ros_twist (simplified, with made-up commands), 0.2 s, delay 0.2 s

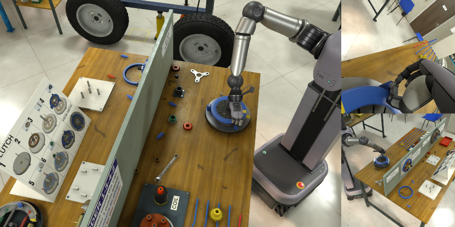R 465 -141 78, 3 4 -100, 55 83 5, 3, tips 15 27 90, 15 47 92, 6 38 53, -9 37 46. Base. Camera 1230 388 1244, -37 -51 -78, -80 60 0

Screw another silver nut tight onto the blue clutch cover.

twist: {linear: {x: -0.005, y: -0.008, z: -0.001}, angular: {x: -0.02, y: 0.00, z: -1.98}}
gripper: {position: 0.000}
thumb: {thumb_x: 0.000, thumb_y: 0.000, thumb_z: 0.000}
index: {index_x: 0.000, index_y: 0.000, index_z: 0.000}
middle: {middle_x: 0.000, middle_y: 0.000, middle_z: 0.000}
ring: {ring_x: 0.000, ring_y: 0.000, ring_z: 0.000}
cmd_vel: {linear: {x: 0.000, y: 0.000}, angular: {z: 0.00}}
